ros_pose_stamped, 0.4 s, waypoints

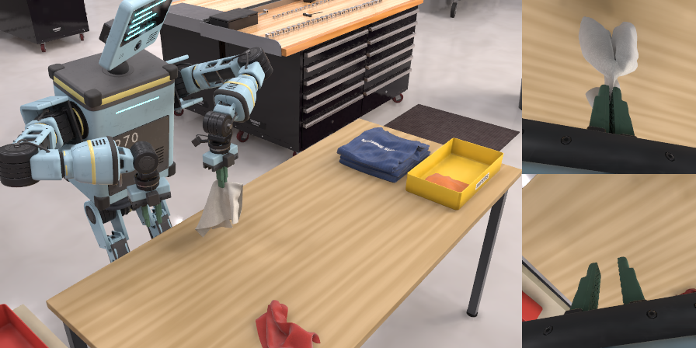R 417 -203 241, -1 0 -100, 34 94 0, 24. L 424 69 244, 1 1 -100, -4 100 1, 3. Base. Camera 1522 -909 1138, -59 62 -51, 73 68 -2
right_pose: {position: {x: 0.4168, y: -0.2025, z: 0.2407}, orientation: {x: -0.172, y: -0.985, z: 0.000, w: 0.005}}
right_gripper: {position: 0.0237}
left_pose: {position: {x: 0.4241, y: 0.0690, z: 0.2436}, orientation: {x: -0.021, y: 1.000, z: 0.004, w: 0.004}}
left_gripper: {position: 0.0025}
base: {forward: 0.0000, left: 0.0000, turn_left: 0.000}

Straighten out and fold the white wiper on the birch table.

right_pose: {position: {x: 0.4169, y: -0.2026, z: 0.2405}, orientation: {x: -0.172, y: -0.985, z: 0.001, w: 0.005}}
left_pose: {position: {x: 0.4241, y: 0.0690, z: 0.2676}, orientation: {x: -0.017, y: 1.000, z: 0.003, w: 0.002}}
left_gripper: {position: 0.0048}
base: {forward: 0.0000, left: -0.0002, turn_left: 0.000}
